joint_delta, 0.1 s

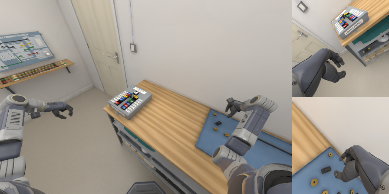R joints 47 44 1 72 13 -82 -21, 497 -582 138, -1 0 -100, 91 -43 -1, 21, tips 15 21 124, 15 72 125, 6 43 74, -10 41 65, -22 40 59. L joints 62 63 -45 48 74 -86 -67, 531 499 138, 0 0 -100, -77 64 0, 17, tips 15 -31 124, 24 -62 126, 6 -63 125, -10 -40 66, -22 -39 60. Torso joints 655. Base. Head -3 43. Camera 117 -4 672, 73 -4 -68, -5 -100 0

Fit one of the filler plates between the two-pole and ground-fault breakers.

R529528501448596473336501t500500500i500500500m500500500r500499501l501499501 L500500500500500500500501t500500500i500500500m500500500r500500500l501500499 B500500500
